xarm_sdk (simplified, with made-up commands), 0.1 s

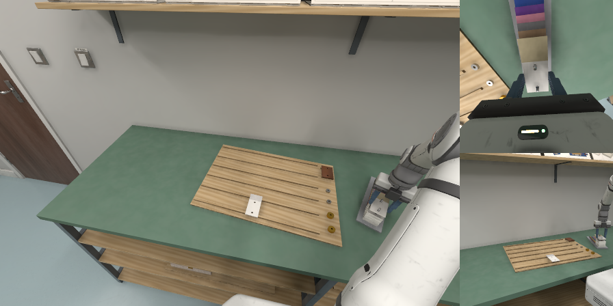R 534 -292 83, 0 0 -100, -47 -88 0, 49. Base. Camera 7 166 698, 75 15 -65, 19 -98 0
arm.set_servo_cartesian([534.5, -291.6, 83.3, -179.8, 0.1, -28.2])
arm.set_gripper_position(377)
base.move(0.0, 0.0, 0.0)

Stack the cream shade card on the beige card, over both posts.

arm.set_servo_cartesian([534.6, -291.6, 78.1, -179.8, 0.1, -28.2])
arm.set_gripper_position(291)
